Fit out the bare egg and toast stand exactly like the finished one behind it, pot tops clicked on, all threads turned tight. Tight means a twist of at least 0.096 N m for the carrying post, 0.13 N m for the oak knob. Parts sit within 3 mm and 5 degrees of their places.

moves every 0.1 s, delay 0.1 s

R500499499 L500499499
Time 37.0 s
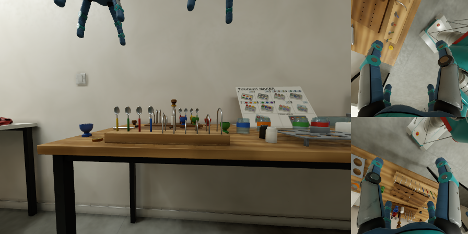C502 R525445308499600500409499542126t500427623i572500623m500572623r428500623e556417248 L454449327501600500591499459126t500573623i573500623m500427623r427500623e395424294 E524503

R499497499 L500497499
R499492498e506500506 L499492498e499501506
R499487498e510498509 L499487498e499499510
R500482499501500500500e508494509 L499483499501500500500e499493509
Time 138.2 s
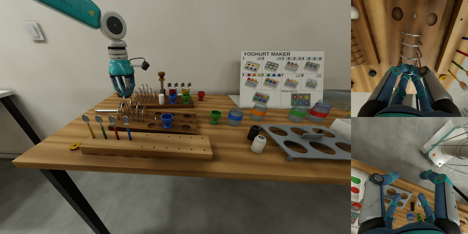C529 R600524266499600501409499541059t500464623i536500623m500536623r464500623e632446206 L453541363500600501569500428000t500504623i506500624m500496627r495500624e402458320 E524530

L499499499
hold
hold
hold
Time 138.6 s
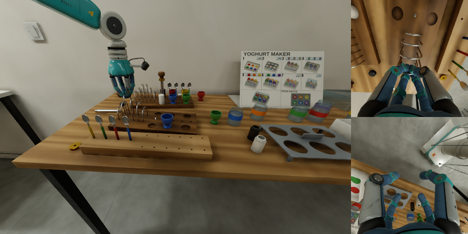C529 R600524266499600501409499541059t500464623i536500623m500536623r464500623e632446206 L453541363500600501569500428000t500504623i506500624m500496627r495500624e402458320 E524530

L499499499
hold
L499500499
hold
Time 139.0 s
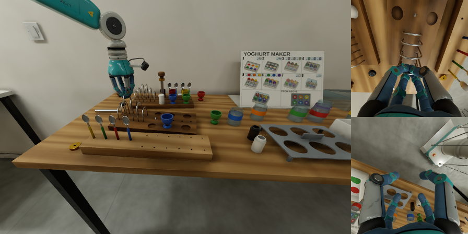C529 R600523266499600501409499541059t500464623i536500623m500536623r464500623e632446206 L452541363500600501569500428000t500504623i506500624m500496627r495500624e402458320 E524530

L500500499500499500500
L500501499
L500501499
hold
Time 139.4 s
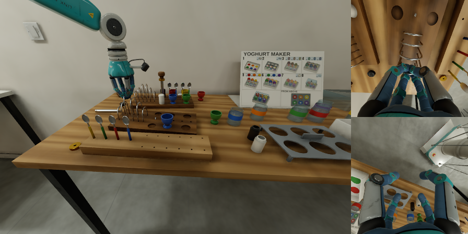C529 R600524266499600501409499541059t500464623i536500623m500536623r464500623e632446206 L452542363500600500570500429000t500504623i506500624m500496627r495500624e402458320 E524530

L499500499
hold
hold
L500498500
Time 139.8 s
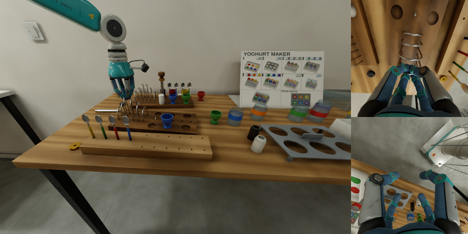C529 R600524266499600501409499541059t500464623i536500623m500536623r464500623e632446206 L452543363500600500570500429000t500504623i506500624m500496627r495500624e402459320 E524530

hold
L501499499
L502499499500501500500
L502500499
L501500499t500480486i472500478m500536467r529500477
Lt500493496i489500493m500511491r512500493
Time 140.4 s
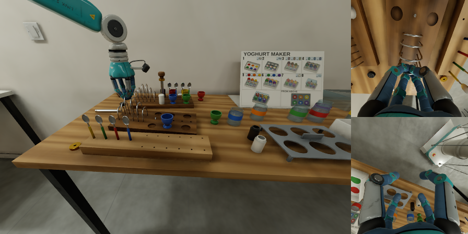C529 R600524266499600501409499541059t500464623i536500623m500536623r464500623e632446206 L453543363500600500569500428000t500504623i506500624m500496627r495500624e402459320 E524530

L500497499t500504500i503500500m500495497r497500500
Lt500510499i509500499m500489497r491500499
Lt500509499i507500499m500492497
hold
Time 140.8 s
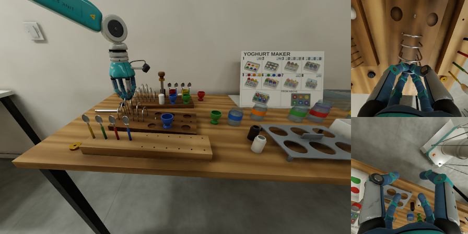C529 R600524266499600501409499541059t500464623i536500623m500536623r464500623e632446206 L453543363500600500569500428003t500508623i509500624m500492625r491500624e402459320 E524530

hold
hold
hold
hold
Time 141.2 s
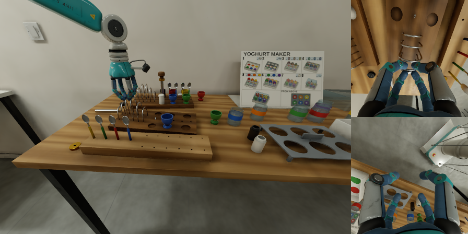C529 R600524266499600501409499541059t500464623i536500623m500536623r464500623e632446206 L453543363500600500569500428015t500515623i514500623m500486623r486500623e402459320 E524530

L500493499
L500486498501499500500t500504500i505500500m500495500r495500500
L501481493501494500500t500507500i507500500m500493500r493500500
L502480485500488500500m500493500e494485494
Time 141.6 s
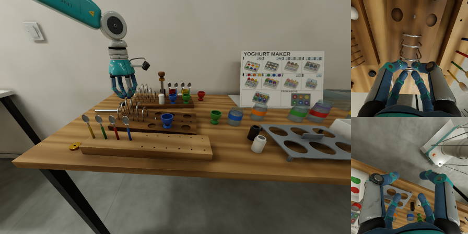C529 R600524266499600501409499541059t500464623i536500623m500536623r464500623e632446206 L453540363500600501570501429017t500515623i515500623m500485623r485500623e402458319 E524530

L504481471500480500500
L506482458500473500500
L507484450500470500500i501500500
L508485448500468500500
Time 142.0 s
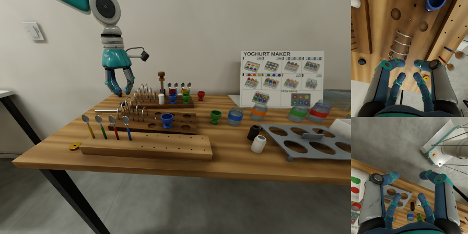C529 R600524266499600501409499541059t500464623i536500623m500536623r464500623e632446206 L455533351500600501587501451029t500522623i521500623m500479623r479500623e397451316 E524530

L508488451500469500500
L507491457499473500500
L505493469499480500500e497491496
L503495480500487500500
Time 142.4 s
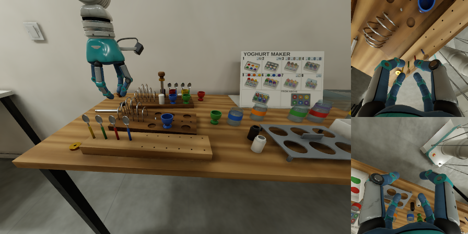C529 R600524266499600501409499541059t500464623i536500623m500536623r464500623e632446206 L458528330500600500600500492030t500522623i521500623m500478623r479500623e393447312 E524530

L501497490500494500500
hold
hold
B501500499
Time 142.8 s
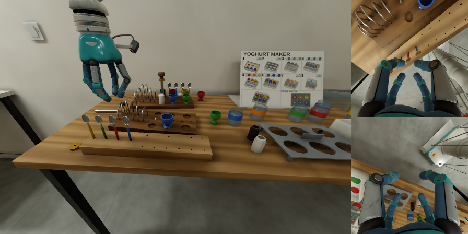C529 R600524266499600501409499541059t500464623i536500623m500536623r464500623e632446206 L459527325500600500600500504030t500522623i521500623m500478623r479500623e393445312 E524530

B509500489
B522499472
L503500502 B533499459
R503501502 B538500457
